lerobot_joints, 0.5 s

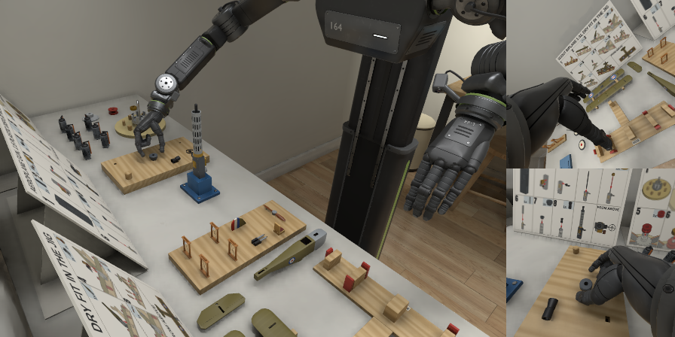R joints 5 59 -34 76 120 -19 -20, 471 -384 851, 13 57 -81, 98 -21 0, 28, tips 13 12 105, 13 67 106, 5 37 62, -8 34 55, -18 33 50. L joints -26 72 19 138 48 -68 43, 395 327 1076, 0 0 -100, -100 0 0, 81, tips 13 10 103, 18 -89 104, 3 -90 105, -11 -90 102, -24 -88 86. Torso joints 859. Base. Camera 884 454 1384, -59 -60 -54, -73 68 4
{"right_j1.pos": 4.8, "right_j2.pos": 59.5, "right_j3.pos": -34.3, "right_j4.pos": 75.8, "right_j5.pos": 120.5, "right_j6.pos": -18.9, "right_j7.pos": -20.1, "right_grip.pos": 34, "right_thumb_x.pos": 12.8, "right_thumb_y.pos": 11.8, "right_thumb_z.pos": 104.7, "right_index_x.pos": 12.6, "right_index_y.pos": 67.0, "right_index_z.pos": 105.6, "right_middle_x.pos": 5.0, "right_middle_y.pos": 36.8, "right_middle_z.pos": 62.4, "right_ring_x.pos": -8.4, "right_ring_y.pos": 34.2, "right_ring_z.pos": 55.3, "right_little_x.pos": -18.0, "right_little_y.pos": 33.2, "right_little_z.pos": 50.0, "left_j1.pos": -26.4, "left_j2.pos": 71.7, "left_j3.pos": 19.1, "left_j4.pos": 138.0, "left_j5.pos": 48.5, "left_j6.pos": -68.4, "left_j7.pos": 43.2, "left_grip.pos": 100, "left_thumb_x.pos": 12.6, "left_thumb_y.pos": 10.3, "left_thumb_z.pos": 103.3, "left_index_x.pos": 17.8, "left_index_y.pos": -89.0, "left_index_z.pos": 104.3, "left_middle_x.pos": 3.3, "left_middle_y.pos": -89.5, "left_middle_z.pos": 105.3, "left_ring_x.pos": -10.6, "left_ring_y.pos": -90.1, "left_ring_z.pos": 102.1, "left_little_x.pos": -23.6, "left_little_y.pos": -87.9, "left_little_z.pos": 85.7, "t1.pos": 859.0, "forward.pos": 0.0, "left.pos": 0.0, "turn_left.pos": 0.0}

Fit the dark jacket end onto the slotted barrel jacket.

{"right_j1.pos": 4.6, "right_j2.pos": 57.0, "right_j3.pos": -32.9, "right_j4.pos": 72.9, "right_j5.pos": 120.7, "right_j6.pos": -20.2, "right_j7.pos": -22.9, "right_grip.pos": 20, "right_thumb_x.pos": 12.9, "right_thumb_y.pos": 19.0, "right_thumb_z.pos": 104.7, "right_index_x.pos": 12.7, "right_index_y.pos": 56.6, "right_index_z.pos": 105.6, "right_middle_x.pos": 5.2, "right_middle_y.pos": 37.0, "right_middle_z.pos": 62.4, "right_ring_x.pos": -8.4, "right_ring_y.pos": 34.3, "right_ring_z.pos": 54.8, "right_little_x.pos": -17.4, "right_little_y.pos": 33.2, "right_little_z.pos": 49.3, "left_j1.pos": -26.4, "left_j2.pos": 71.7, "left_j3.pos": 19.1, "left_j4.pos": 138.0, "left_j5.pos": 48.5, "left_j6.pos": -68.4, "left_j7.pos": 43.2, "left_grip.pos": 100, "left_thumb_x.pos": 12.6, "left_thumb_y.pos": 10.3, "left_thumb_z.pos": 103.3, "left_index_x.pos": 17.8, "left_index_y.pos": -89.0, "left_index_z.pos": 104.3, "left_middle_x.pos": 3.3, "left_middle_y.pos": -89.5, "left_middle_z.pos": 105.3, "left_ring_x.pos": -10.6, "left_ring_y.pos": -90.1, "left_ring_z.pos": 102.1, "left_little_x.pos": -23.6, "left_little_y.pos": -87.9, "left_little_z.pos": 85.7, "t1.pos": 859.0, "forward.pos": 0.0, "left.pos": 0.0, "turn_left.pos": 0.0}
